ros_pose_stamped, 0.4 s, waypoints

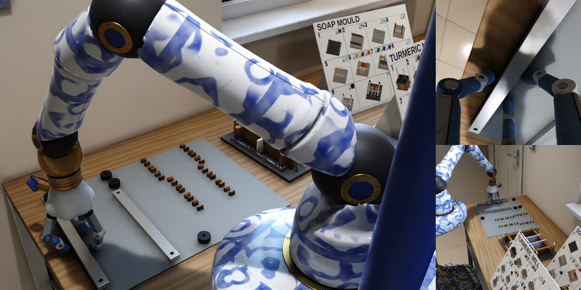R 510 191 18, 0 0 -100, -19 -98 0, 45, tips 0 -31 147, 26 16 146, -27 15 146. Base. Camera -131 470 662, 57 -62 -54, -73 -68 1
pose: {position: {x: 0.5097, y: 0.1906, z: 0.0185}, orientation: {x: 0.995, y: -0.096, z: 0.001, w: 0.001}}
gripper: {position: 0.0449}
thumb: {thumb_x: 0.0000, thumb_y: -0.0307, thumb_z: 0.1469}
index: {index_x: 0.0257, index_y: 0.0156, index_z: 0.1464}
middle: {middle_x: -0.0265, middle_y: 0.0153, middle_z: 0.1462}
base: {forward: 0.0000, left: 0.0000, turn_left: 0.000}

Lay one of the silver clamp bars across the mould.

pose: {position: {x: 0.5096, y: 0.1909, z: 0.0174}, orientation: {x: 0.995, y: -0.095, z: 0.001, w: 0.001}}
gripper: {position: 0.0189}
thumb: {thumb_x: 0.0000, thumb_y: -0.0171, thumb_z: 0.1459}
index: {index_x: 0.0150, index_y: 0.0081, index_z: 0.1464}
middle: {middle_x: -0.0147, middle_y: 0.0083, middle_z: 0.1463}
